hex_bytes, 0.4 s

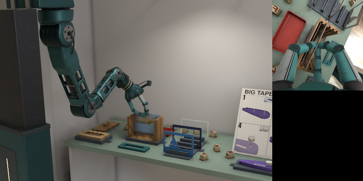R 32 509 1732, 47 84 -26, -48 0 -88, 4, tips 0 -13 152, 8 5 151, -7 4 152. Camera 642, -1 22 98, 100 2 0

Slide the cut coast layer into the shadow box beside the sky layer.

7FD7FC804800800800DCE8007B8808853832813787845810
